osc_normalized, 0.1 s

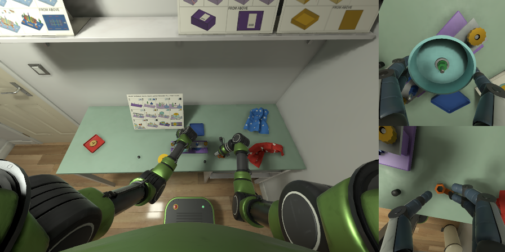R 467 -229 868, 19 0 -98, 36 -93 7, 38, tips 0 -28 145, 12 27 146, -12 27 147. L 536 46 878, -2 -1 -100, 76 65 -2, 109, tips 0 64 146, 12 -62 147, -12 -62 147. Base. Head 0 57. Camera 103 -1 1795, 54 0 -84, 0 -100 0

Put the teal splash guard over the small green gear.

[0.000, 0.000, 0.000, 0.000, 0.000, 0.000, 0.40, 0.000, 0.000, 0.000, 0.000, 0.000, 0.000, 0.000, 0.000, 0.000, 0.000, 0.000, 0.000, 0.000, 0.000, 0.000, -0.71, 0.000, 0.022, -0.003, 0.000, -0.022, -0.003, 0.000, -0.019, -0.003, 0.000, 0.000, 0.000, 0.000, 0.000]
